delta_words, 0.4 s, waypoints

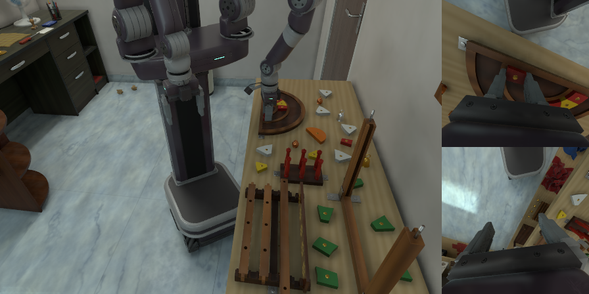R -134 512 765, 0 100 0, 91 0 41, 94. L 167 711 1041, 0 100 0, -5 0 100, 39. Base. Camera 745, -3 65 76, 100 4 0

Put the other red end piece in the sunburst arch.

R right 0 tipaway 0 L down 3 near 1 tipaway 0 close 5 B500500500
